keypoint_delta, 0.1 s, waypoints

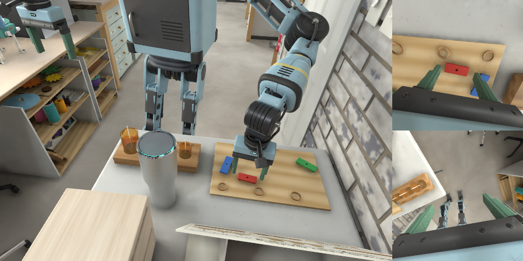R -410 288 686, 0 100 0, -94 0 35, 110. L 169 570 470, -1 100 -1, -96 -1 29, 74. Base. Camera 620, 1 65 76, 100 -2 0

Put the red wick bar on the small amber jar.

R500500500 L501519501 B500499500
